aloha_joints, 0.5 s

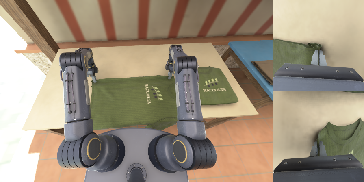R joints -3 76 -31 39 7 83 -102, 603 -265 24, -31 -2 -95, -95 -6 31, 6. L joints 4 68 -28 50 3 77 -102, 564 338 24, -31 -2 -95, 95 6 -31, 4. Torso joints 533. Base. Camera 43 1 731, 52 0 -86, 1 -100 0
[0.063, 1.184, -0.486, 0.879, 0.055, 1.342, -1.778, 0.04, -0.046, 1.330, -0.539, 0.672, 0.121, 1.455, -1.780, 0.06, 0.533, 0.000, 0.000, 0.000]

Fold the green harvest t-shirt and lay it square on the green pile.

[0.063, 1.187, -0.487, 0.860, 0.048, 1.359, -1.782, 0.46, -0.045, 1.331, -0.538, 0.653, 0.119, 1.475, -1.776, 0.48, 0.533, 0.000, 0.000, 0.000]
